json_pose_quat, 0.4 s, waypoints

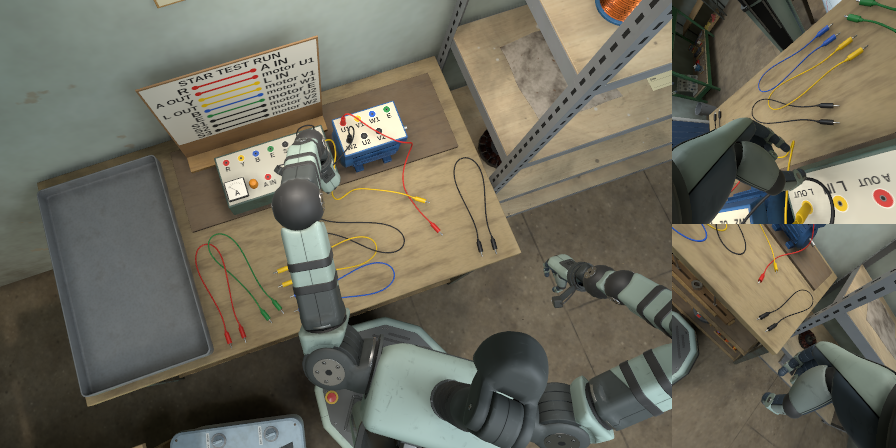R 383 -256 971, -29 -16 -94, 81 49 -33, 17, tips 13 19 104, 12 60 105, 6 36 62, -8 34 55. L 484 366 970, 24 30 -92, 46 80 38, 17, tips 13 -18 104, 13 -60 105, 6 -37 62, -9 -34 55. Base. Camera 79 207 2268, 23 6 -97, 26 -97 0
{"right": {"position": [0.383, -0.256, 0.971], "rotation": [0.089, -0.484, -0.859, 0.142], "gripper": 0.017, "thumb": [0.013, 0.019, 0.104], "index": [0.012, 0.060, 0.105], "middle": [0.006, 0.036, 0.062], "ring": [-0.008, 0.034, 0.055]}, "left": {"position": [0.484, 0.366, 0.970], "rotation": [0.078, 0.260, 0.945, 0.182], "gripper": 0.017, "thumb": [0.013, -0.018, 0.104], "index": [0.013, -0.060, 0.105], "middle": [0.006, -0.037, 0.062], "ring": [-0.009, -0.034, 0.055]}, "base": [0.000, 0.000, 0.000]}

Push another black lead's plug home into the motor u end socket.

{"right": {"index": [0.012, 0.061, 0.105], "middle": [0.006, 0.036, 0.063], "ring": [-0.008, 0.035, 0.055]}, "left": {"position": [0.452, 0.353, 0.932], "rotation": [-0.057, 0.412, 0.882, 0.221], "gripper": 0.018, "index": [0.012, -0.060, 0.105], "middle": [0.005, -0.037, 0.061], "ring": [-0.009, -0.034, 0.054]}}
